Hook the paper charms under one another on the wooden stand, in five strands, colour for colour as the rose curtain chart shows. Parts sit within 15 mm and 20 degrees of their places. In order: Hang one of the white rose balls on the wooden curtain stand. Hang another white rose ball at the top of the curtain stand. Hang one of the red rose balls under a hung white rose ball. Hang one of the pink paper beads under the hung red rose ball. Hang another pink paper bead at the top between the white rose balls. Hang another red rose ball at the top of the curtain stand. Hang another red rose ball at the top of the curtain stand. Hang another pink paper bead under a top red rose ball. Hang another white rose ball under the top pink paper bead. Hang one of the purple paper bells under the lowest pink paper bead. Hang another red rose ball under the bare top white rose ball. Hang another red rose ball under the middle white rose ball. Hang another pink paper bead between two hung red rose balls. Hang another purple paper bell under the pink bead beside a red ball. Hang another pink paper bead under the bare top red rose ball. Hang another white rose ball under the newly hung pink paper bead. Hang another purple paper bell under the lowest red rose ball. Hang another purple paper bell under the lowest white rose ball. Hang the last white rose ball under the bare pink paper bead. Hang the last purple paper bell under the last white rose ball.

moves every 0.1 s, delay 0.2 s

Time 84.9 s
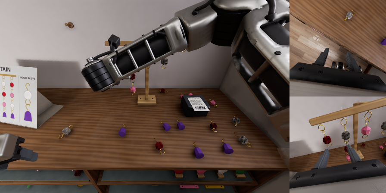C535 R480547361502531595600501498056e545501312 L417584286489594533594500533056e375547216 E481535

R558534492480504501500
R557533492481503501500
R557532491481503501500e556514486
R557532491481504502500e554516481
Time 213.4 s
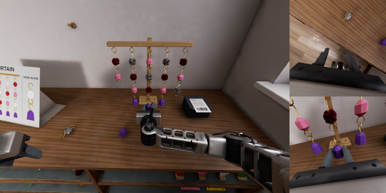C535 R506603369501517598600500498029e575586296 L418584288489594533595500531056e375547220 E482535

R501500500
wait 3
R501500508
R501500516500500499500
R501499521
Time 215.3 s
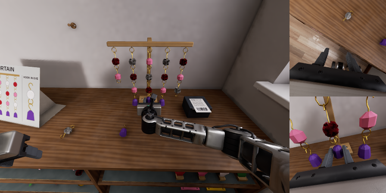C535 R507599377502517598600498498029e574584299 L418584288489594533595500531056e375547220 E482535

hold
hold
hold
hold
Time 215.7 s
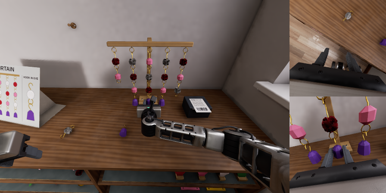C535 R507600377502517598600498498029e574584299 L419584288489594533595500531056e375547220 E482535

R500500501500500500526
hold
R500500500
hold
R500499492
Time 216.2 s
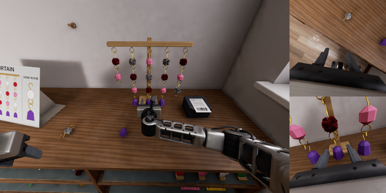C535 R507600377502517598600498498055e574584299 L418584288489594533595500531056e375547220 E482535

R500497479
R504495467497501500500
R513496459492501500500
R529501460483502501500
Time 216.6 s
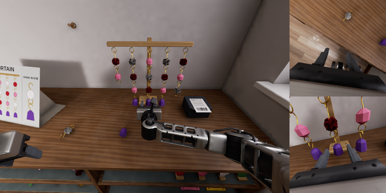C535 R507599370502518598600498498055e575585298 L419584288489594533595500531056e375547220 E482535

R548507465473504501500
R557510469466505502500
R559510469464505502500
R560509467464504503500
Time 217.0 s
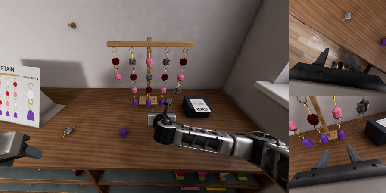C535 R526601352506554584600499494055e593579292 L418584288490594533595500531056e375547220 E482535

R560508466463504504500
R559507465463504504500
R559506464464505504500
R559504464464505505500
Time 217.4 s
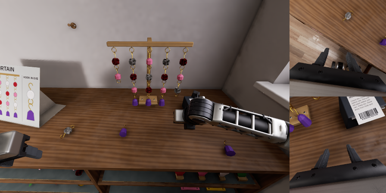C535 R549604339506587550599499490055e610565285 L418584288490594533595500531056e375547220 E482535

R559502465464505506500
R554500468466504507500
R547499472471504507500
R537499478477503505500
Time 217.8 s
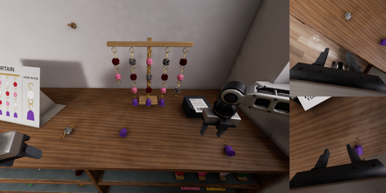C535 R577606322499600492599500483055e623536273 L418584288489594533595500531056e375547220 E482535

R525499485485502503500
R514499491491501501500
R506499496
hold
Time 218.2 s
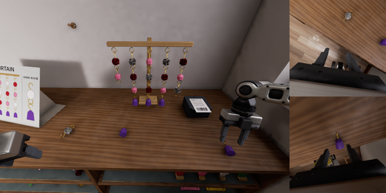C535 R589606315493595468598501480055e624532271 L418584288489594533595500531056e375547220 E482535

hold
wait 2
R500512499
R499524497500499500500
R499527496
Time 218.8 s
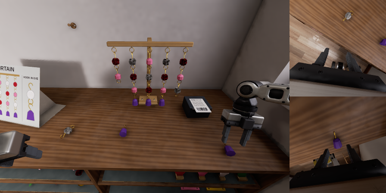C535 R589606314493594466598500480055e624532271 L418584288489594533595500531056e375547220 E482535

R499523496500499500500
R500513498
hold
R500500500
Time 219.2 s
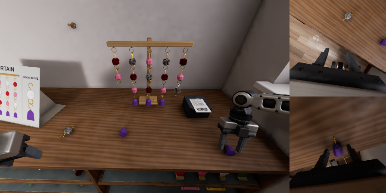C535 R589617312494594466598500481055e623537273 L419584288489594533595500531056e375547220 E482535

hold
hold
R500500500500500500471
hold
hold
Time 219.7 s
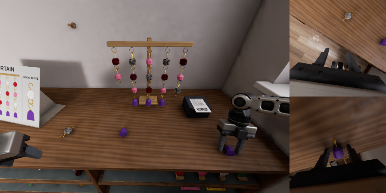C535 R589617312494594466598500481054e623537272 L418584288489594533595500531056e375547220 E482535

hold
R500498500
R500487500
R498476502502499500500
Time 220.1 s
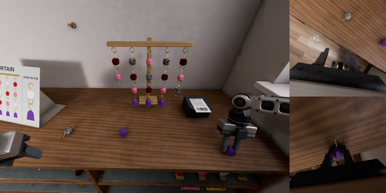C535 R589617312494594466598500481029e623537273 L418584288489594533595500531056e375547220 E482535

R488474512510498498500
R477479523520497497500
R468490533528496496500
R462498540533495495500
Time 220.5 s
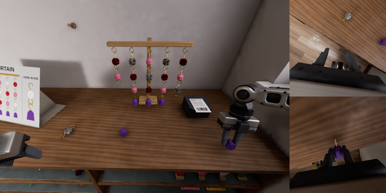C535 R584607318497598481599500484029e624531271 L418584288489594533595500531056e375547220 E482535

R460500544535495496500
R462499544536495497500
R463498545537496497500
R464497545537497498500e485544514
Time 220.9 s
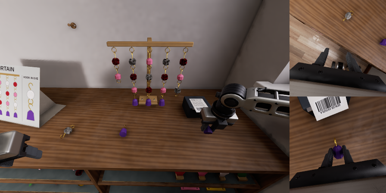C535 R567606336503594533600500492029e622543275 L418584288489594533595500531056e375547220 E482535

R466497546537497498500e482546512
R468495545537497498500e478547509
R473497539532498499500
R478497531527498499500
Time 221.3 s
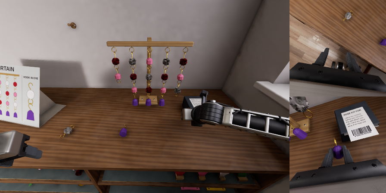C535 R552604356503563578600500496029e614563280 L419584288489594533595500531056e375547220 E482535

R484499522520499499500
R490500513512499499500
R496501506506499500500
R499501502502500500500
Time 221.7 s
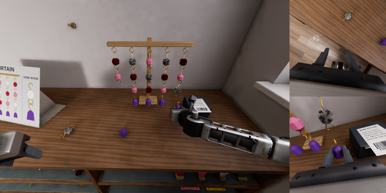C535 R544603367502536593600500498029e607575281 L419584288489594533595500531056e375547220 E482535

R500501500
hold
hold
hold
hold
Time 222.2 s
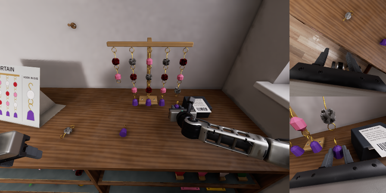C535 R544603367502534594600500498029e606576281 L418584288489594533595500531056e375547220 E482535

R500500508500500499500
R500500516500500498500
R499500521
R500499522500500499500
R500495518
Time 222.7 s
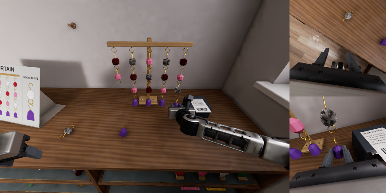C535 R544603373502534594600498498029e604576284 L418584288489594533595500531056e375547220 E482535

R501490512
R501487505
R500487501
R499492496
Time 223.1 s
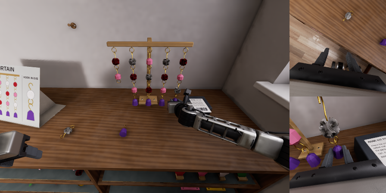C535 R544599379502534594600498498029e602575286 L418584288489594533595500531056e375547220 E482535

R500499493
R500503491
R500504492
R500506495
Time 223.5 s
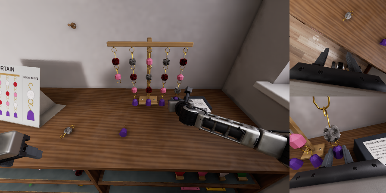C535 R544598377502534594600498498029e603575286 L419584288489594533595500531056e375547220 E482535

R500507497
hold
hold
hold
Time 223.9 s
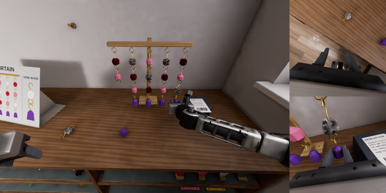C535 R544600375502534594600498498029e604575285 L418584288489594533595500531056e375547220 E482535

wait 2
R500500500500500500527 L499502504499494500500
R500499498 L497505509498486499500
R500496488 L496507515497478499500
R499491476 L494509518497471498500
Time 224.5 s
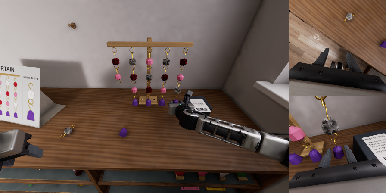C535 R544600375502534594600498498054e604575285 L418585290488594531593500538056e375548221 E482535

R498487464496499500500 L494510520497467497500
R495485457491497500500 L494511521497465497500e511504531
R490486455481494500500 L494510521497465497500e510498528
R486488456471490499500 L495510520498466496500e509494524
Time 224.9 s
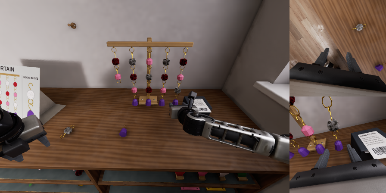C535 R543595362501538592600498500056e608572282 L416589298480596519567499575056e379552234 E482535

R484487455467488497500 L495510520499467496500e509495521
R485487454467488496500 L495510521499467496500e510495521
R487487456469489496500 L496511522500466496500e511497520
R488488461472489495500 L497511523501465496500e512502519
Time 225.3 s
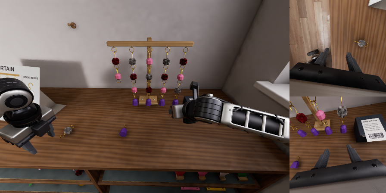C535 R538589342491572568599498515056e612563285 L413593307480598504520500598056e383551245 E482535

R491490470479491495500 L497511523501465495500
R494493481486494497500e488497514 L496510524502465495500
R497496490492497498500e494495508 L496510523503464496500
L496511524503464496500
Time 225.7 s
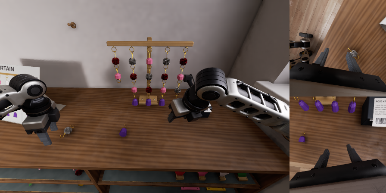C535 R533584326489593535595500530056e605561294 L411599319489599495460500592056e390552255 E482535

L496511525503465497500
L496511525504466497500
L496510523505467498500
L496509521504470499500
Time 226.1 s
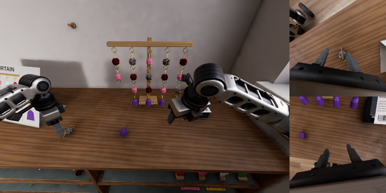C535 R533584325490594533595500531056e604560295 L410603328496600494422500562056e395554260 E482535

L497507517503477499500
L498504511503485499500
L499502505502493500500
hold
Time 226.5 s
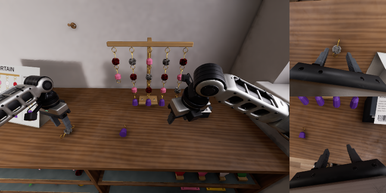C535 R533584325490594532595500531056e604560295 L408607336500600499403500526056e401555265 E482535

hold
L500500501500500500500
hold
L500500500
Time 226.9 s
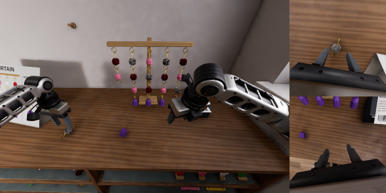C535 R533584325490594533595500531056e604560295 L408607337500600500403500522056e401556266 E482535

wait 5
L501500501
hold
hold
hold
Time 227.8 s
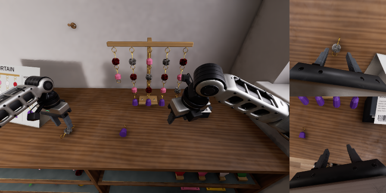C535 R533584325490594533595500531056e604560295 L408607338500600500403500522056e402556266 E482535

L502511498500503500500
L504522498500506500500
L502525498500505500500
L501521499
L500512500
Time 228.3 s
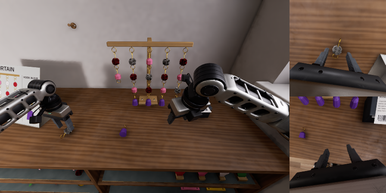C535 R533584325490594533595500531056e604560295 L409612337500600500404500527056e402558265 E482535

L500504500
hold
hold
hold
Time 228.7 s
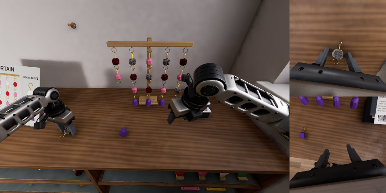C535 R533584325490594533595500531056e604560295 L409618337500600500404500529056e403560265 E482535

L500500500500500500472
hold
hold
hold
L500492500
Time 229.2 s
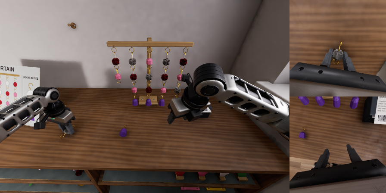C535 R533584325490594533595500531056e604560295 L409618337500600500404500528031e403560265 E482535

L500479500
L504471501497507501500
L512473503491518504500
L518479506487526507500
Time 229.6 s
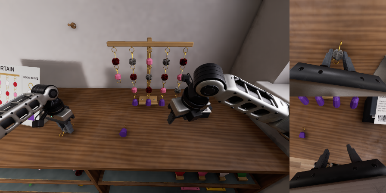C535 R533584325490594533595500531056e604560295 L409612337500600499405500530031e403557266 E482535

L520487508485531509500
L519491508486533512500
L519492509487533514500
L519492510489533515500
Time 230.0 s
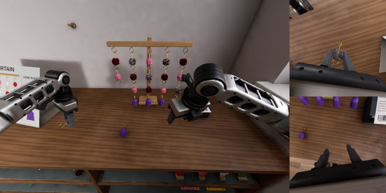C535 R533584325490594533595500531056e604560295 L416604339488598484421500561031e414551276 E482535

L519492512491534516500
L518491513494534517500
L519491515496533518500e513496503
L520491516498533519500
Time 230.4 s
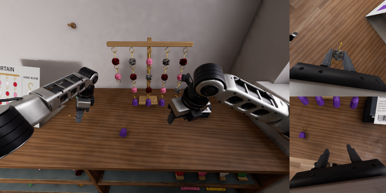C535 R533584325490594533595500531056e604560295 L426600344453587484468500595031e434547283 E482535

L522491517500534518500
L522491517503533518500
L521491517505533518500
L523490518507533517500
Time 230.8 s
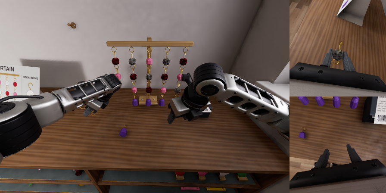C535 R533584325490594533595500531056e604560295 L435596352429569514519499598031e435545284 E482535

L526490518509533515500
L527490518511533514500e488489498
L528489518513534513500e488487498
L529489517515534511500
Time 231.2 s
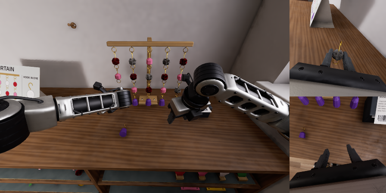C535 R533584325490594532595500531056e604560295 L446591359433546558565500576031e430542283 E482535

L531489516516533508500
R500500500 L530490515516532506500
L529490513517531505500
L525492510514526503500
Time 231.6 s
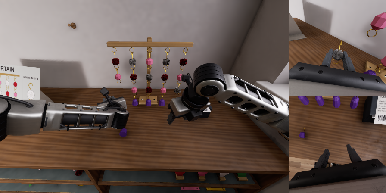C535 R533584325490594532595500531056e604560295 L457587366462523590592500539031e426539282 E482535

L518494506509518501500e489509495
L509496503506510500500e490510495
L503499501503504500500
hold
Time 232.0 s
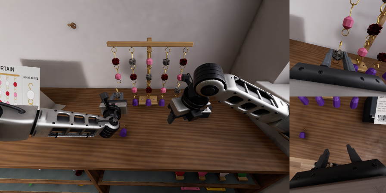C535 R533584325490594533595500531056e604560295 L469584370500502600600500500031e421542280 E482535

R500500500
hold
hold
hold
hold
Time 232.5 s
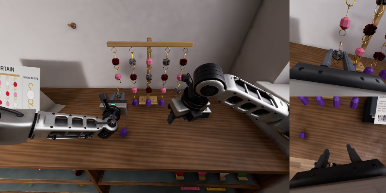C535 R533584325490594533595500531056e604560295 L469584370502500600600500498031e421543280 E482535

L500500508
L501500516500500499500
L501500521
L501498522
L501494518
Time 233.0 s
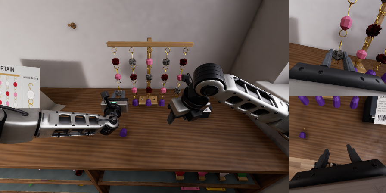C535 R533584325490594533595500531056e604560295 L469584377502500600600500498031e424544281 E482535

L501490512
L500487505
L499487500
L499492496
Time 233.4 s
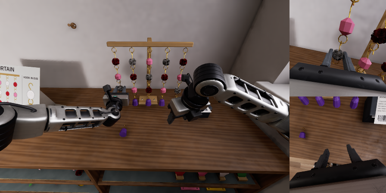C535 R533584325490594533595500531056e604560295 L470580382502500600600499498031e426543282 E482535

L500498493
L500502492
L500505492
L500507495
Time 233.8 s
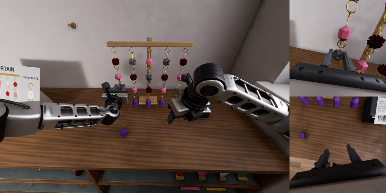C535 R533584325490594533595500531056e604560295 L470578380502500600600499498031e424541281 E482535

L500507498
L500504499
hold
hold
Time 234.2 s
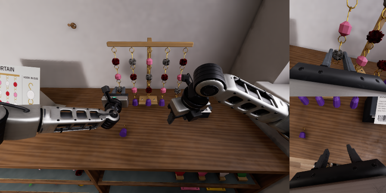C535 R533584325490594532595500531056e604560295 L470581378502500600600500498031e424543281 E482535

hold
hold
L500500500500500500525
hold
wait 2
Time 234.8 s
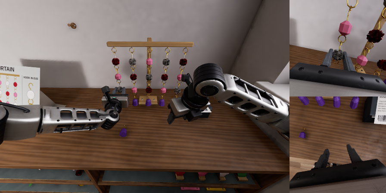C535 R533584325490594533595500531056e604560295 L470581378502500600600500498046e424543281 E482535

L500500493e498496500
L499500481e490494497
L499502469497500500500e483492494
L500505461492500500500e480487492
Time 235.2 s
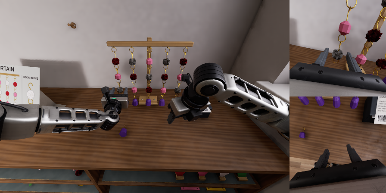C535 R533584325490594532595500531056e604560295 L469580374502500600600500498056e422541281 E482535

L502512464483500501500e484481494
Re500499500 L504519474472500501500e493473496
L506524480465500501500e502467499
R501500500 L506524480463500501500e504472499
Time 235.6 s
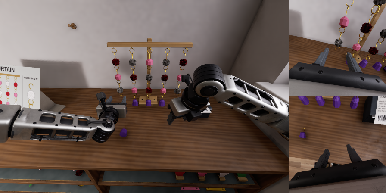C535 R533585325490594532595500531056e604561295 L470585360502520598600500498056e416537278 E482535

R500500500 L505524478463500501500e502486499
L504523477463499500500e501503501
L505522477462500500500e506507504
L505522475462500500500e515506508
